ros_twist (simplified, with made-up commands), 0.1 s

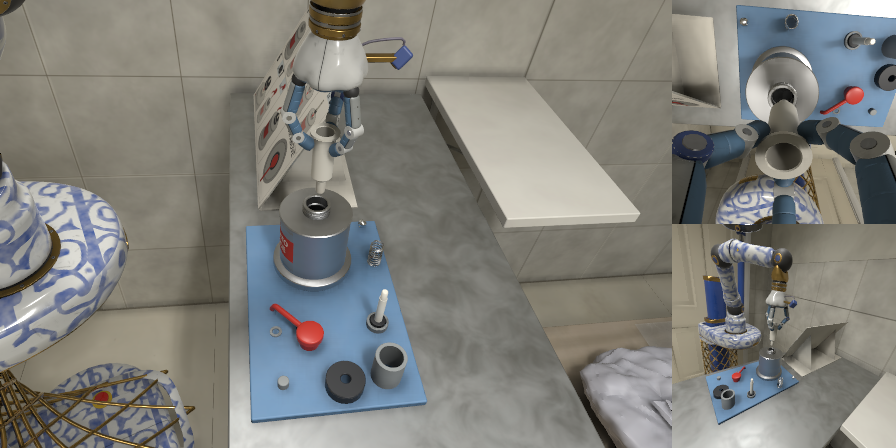R 496 -156 263, -1 -1 -100, -73 -68 1, 26, tips 0 -21 146, 18 10 146, -18 10 146. Base. Camera 202 -632 644, 41 59 -69, 86 -49 9

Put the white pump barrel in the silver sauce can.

twist: {linear: {x: 0.000, y: 0.014, z: -0.030}, angular: {x: 0.00, y: 0.00, z: 0.00}}
gripper: {position: 0.011}
thumb: {thumb_x: 0.000, thumb_y: 0.000, thumb_z: 0.000}
index: {index_x: 0.000, index_y: 0.000, index_z: 0.000}
middle: {middle_x: 0.000, middle_y: 0.000, middle_z: 0.000}
cmd_vel: {linear: {x: 0.000, y: 0.000}, angular: {z: 0.00}}
